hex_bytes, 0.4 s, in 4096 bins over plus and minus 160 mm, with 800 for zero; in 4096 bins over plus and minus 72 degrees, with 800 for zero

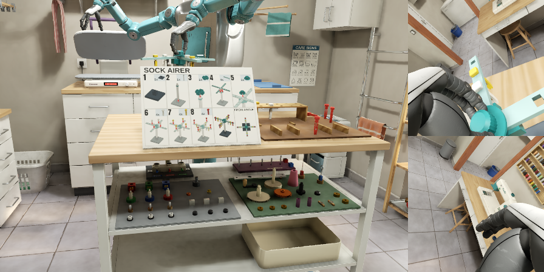R -657 -104 1927, 0 100 0, -59 0 -81, 96, tips 15 -12 123, 21 106 124, 4 106 125. L -112 13 1476, 0 100 0, 75 0 66, 26, tips 15 -25 124, 24 -65 126, 7 -66 125. Base. Camera 1208, 1 27 96, 100 -2 0

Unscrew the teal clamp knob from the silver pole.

8008008008008008000008008008008008008008008008007F37FE8038018072B6E35800800800800800800800800800800800800
